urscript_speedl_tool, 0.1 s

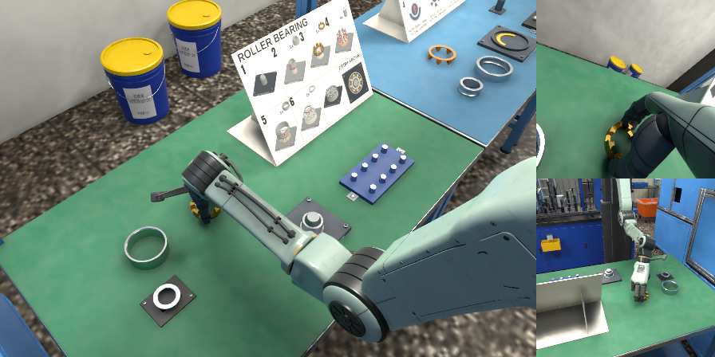R -143 798 619, 0 100 0, -15 0 99, 66, tips 20 12 149, 31 95 150, 8 99 150, -13 49 71. Camera 818, 0 76 66, 100 -1 0

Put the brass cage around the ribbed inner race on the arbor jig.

speedl(in_tool([0.001, 0.000, -0.019, 0.00, 0.00, 0.00]), a=5)
rq_move(141)
set_thumb([0.000, 0.000, 0.000])
set_index([0.000, 0.000, 0.000])
set_middle([0.000, 0.000, 0.000])
set_ring([0.000, 0.004, -0.009])
